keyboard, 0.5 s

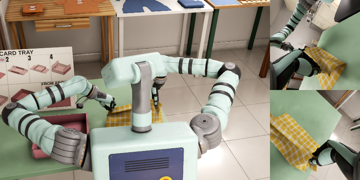R 120 885 1167, 2 82 -57, -7 57 82, 0, tips 13 33 106, 19 40 105, 2 38 105. L -86 902 1136, 22 94 25, -97 21 10, 0, tips 12 -34 105, 16 -42 105, 2 -39 106. Base. Camera 972, 2 57 82, 100 -3 0

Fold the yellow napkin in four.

R> f23 w26 k6 e1 L> f17 w25 k6 q9 l3
